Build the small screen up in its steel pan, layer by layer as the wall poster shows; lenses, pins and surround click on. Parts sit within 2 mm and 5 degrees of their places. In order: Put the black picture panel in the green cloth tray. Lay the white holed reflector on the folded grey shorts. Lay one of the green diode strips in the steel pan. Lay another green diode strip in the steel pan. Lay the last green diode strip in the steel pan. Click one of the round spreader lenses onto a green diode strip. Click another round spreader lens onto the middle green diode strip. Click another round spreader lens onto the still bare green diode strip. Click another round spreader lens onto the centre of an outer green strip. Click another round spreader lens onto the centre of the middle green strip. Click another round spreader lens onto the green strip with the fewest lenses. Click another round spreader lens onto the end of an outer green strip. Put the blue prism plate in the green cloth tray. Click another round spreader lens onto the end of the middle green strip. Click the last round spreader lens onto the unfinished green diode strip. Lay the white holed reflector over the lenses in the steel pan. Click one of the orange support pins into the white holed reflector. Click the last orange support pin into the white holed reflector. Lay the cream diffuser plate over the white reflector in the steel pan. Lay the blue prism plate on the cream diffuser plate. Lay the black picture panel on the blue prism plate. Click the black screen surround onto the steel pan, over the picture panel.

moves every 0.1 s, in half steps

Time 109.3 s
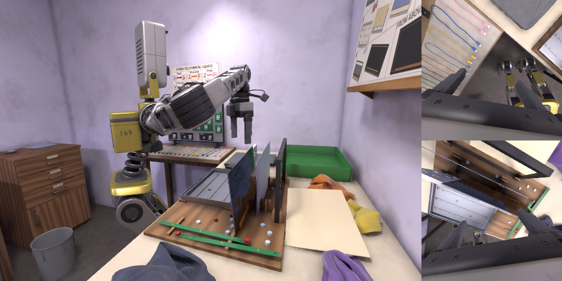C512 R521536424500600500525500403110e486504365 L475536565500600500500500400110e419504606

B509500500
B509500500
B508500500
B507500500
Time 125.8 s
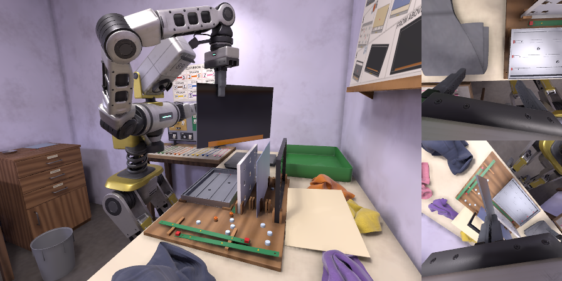C512 R503497409494600501446496584002e443462378 L523554519500600500439500421110e496511585

R482476528505534507500
R482478528505534507500e491482519
R482480528506536508500
R482480530505536507500
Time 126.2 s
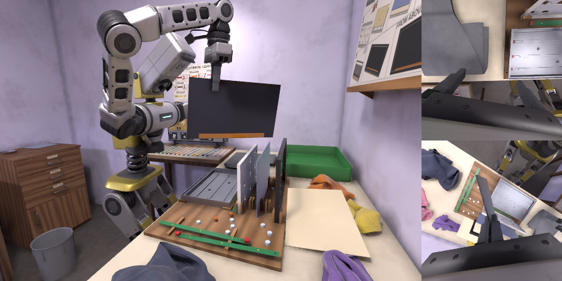C512 R498493415488599507471490595002e442459382 L523555519500600500439500421110e496511585

R482480530505534507500
R482480530507534506500
R483482531505536507500
R484484533505536507500
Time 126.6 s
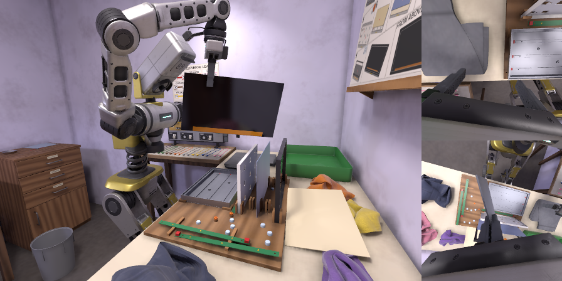C512 R495489421485598514498486599002e440457384 L523554519500600500439500421110e496511585

R484486533506534508500
R484488533506534508500e496498502
R485490535505536507500e496498500
R485490535505536507500e495498498
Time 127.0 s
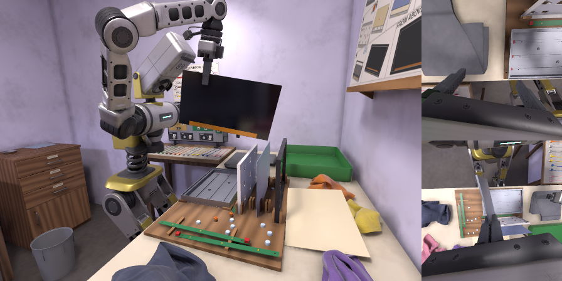C512 R491487429483596521525483595002e439456385 L523555519500600500439500421110e496511585

R485492535505534507500e498500494
R486494537505534507500e501504493
R486498539506536508500e499504494
R489500540506536508500e495500498
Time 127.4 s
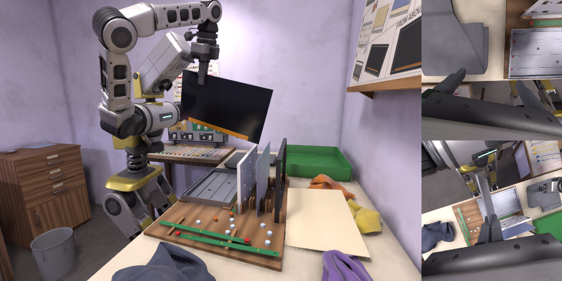C512 R488486437484594529550482585002e439456384 L523555519500600500439500421110e496511585

R489502540506534508500e497498499
R491506539503534507500e500502496
R493510538503536507500e503506492
R495514539506536508500e504506494
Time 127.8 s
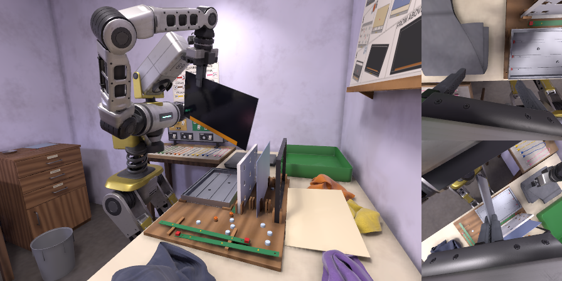C512 R486488445486592536572484568002e438457383 L523554519500600500439500421110e496511585

R500518539506534508500e502500499
R503524538504534509500e504500500
R510530537503536507500e511504500
R514536537503536507500
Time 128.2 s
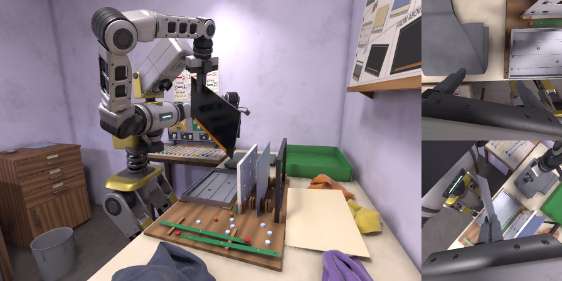C512 R487493454490590543588488546002e440457383 L523554519500600500439500421110e496511585

R521540534504534509500
R527546532504534509500 L500498500500500500460
R537556530504536509500 L497494497497504497460
R545562528504536509500 L493486494494508496460
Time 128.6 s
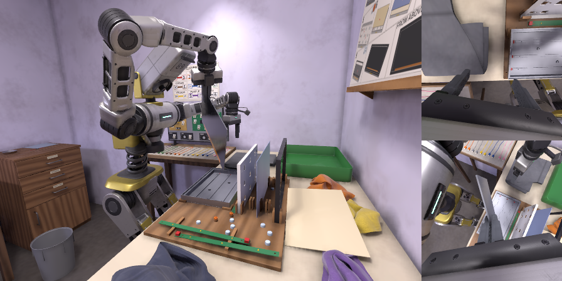C512 R493504461496588548598493521002e443457385 L523554519501600499438500421077e496511585

R550566524501534508500 L490474491487514495460
R550564520501530508500 L485464487482520493460
R541550515501522506500 L482458484480524489487
R530534509502514504500 L481458482478526490500
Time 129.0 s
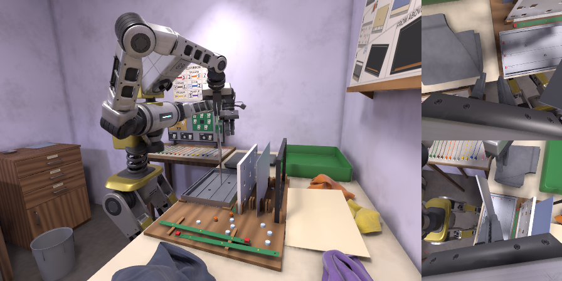C512 R503517466501586550600499499002e450458390 L520547516505599487428495431026e492510589

R516516502500508500500 L483458481478526490500
L482458479478526490500
L482458479478526490500
R500498500498500501500 L482458479478526490500
